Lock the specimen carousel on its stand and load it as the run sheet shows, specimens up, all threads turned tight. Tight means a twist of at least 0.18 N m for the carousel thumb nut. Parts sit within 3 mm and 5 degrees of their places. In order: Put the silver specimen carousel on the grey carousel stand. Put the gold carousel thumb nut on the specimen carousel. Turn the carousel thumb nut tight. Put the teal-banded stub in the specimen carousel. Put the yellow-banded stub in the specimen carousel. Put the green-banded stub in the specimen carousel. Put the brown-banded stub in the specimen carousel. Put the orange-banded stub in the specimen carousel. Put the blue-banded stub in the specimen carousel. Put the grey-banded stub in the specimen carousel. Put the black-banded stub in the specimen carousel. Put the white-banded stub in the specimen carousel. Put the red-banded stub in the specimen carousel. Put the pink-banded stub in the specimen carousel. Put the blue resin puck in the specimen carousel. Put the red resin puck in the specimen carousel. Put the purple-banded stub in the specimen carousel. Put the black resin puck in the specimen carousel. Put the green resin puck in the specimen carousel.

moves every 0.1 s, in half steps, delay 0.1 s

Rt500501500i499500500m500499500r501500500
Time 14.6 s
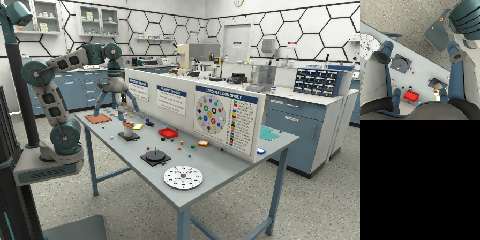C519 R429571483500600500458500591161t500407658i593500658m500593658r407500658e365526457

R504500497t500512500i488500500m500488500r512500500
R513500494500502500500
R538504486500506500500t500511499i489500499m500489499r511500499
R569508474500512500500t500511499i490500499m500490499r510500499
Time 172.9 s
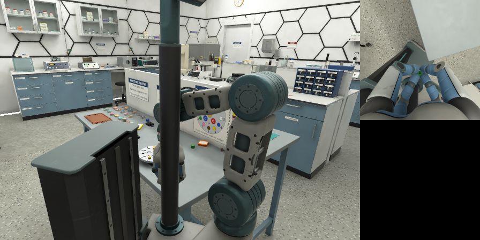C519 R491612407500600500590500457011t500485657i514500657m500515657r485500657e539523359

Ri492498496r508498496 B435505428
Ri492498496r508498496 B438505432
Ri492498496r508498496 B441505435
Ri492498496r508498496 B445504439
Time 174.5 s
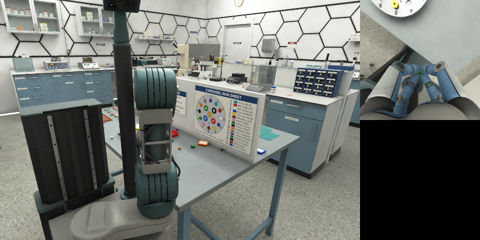C519 R471612438500600500553500416011t500485656i514500657m500515657r485500657e486523372

Ri492498496r508498496 B464501502
Ri492498496r508498496 B452500509
Ri492498496r508498496 B445499511
Ri492498496r508498496 B444499510
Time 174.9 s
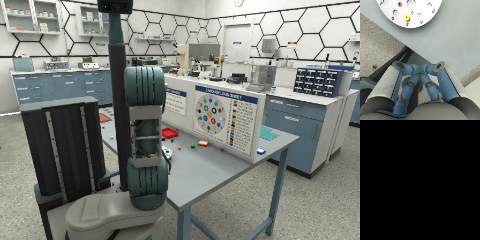C519 R464612449500600500552500415011t500485656i514500657m500515657r485500657e477523382

Ri492498496r508498496 B448499509
Ri492498496r508498496 B457499508
Ri492498496r508498496 B470499507
Ri492498496r508498496 B485499506
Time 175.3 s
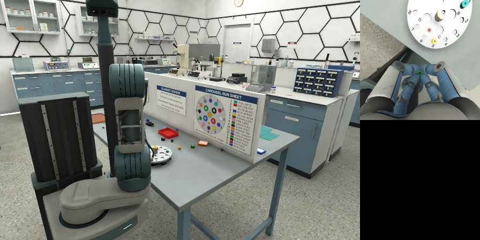C519 R449612467500600500553500415011t500485656i514500657m500515657r485500657e463523400

Ri492498496r508498496
Ri492498496r508498496
Ri492498496r508498496
Ri492498496r508498496
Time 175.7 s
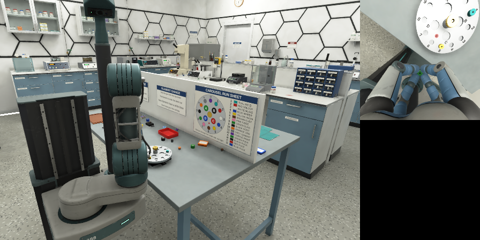C519 R446612470500600500554500416011t500485656i514500657m500515657r485500657e461523404

Ri492498496r508498496
Ri492498496r508498496
Ri492498496r508498496
Ri492498496r508498496
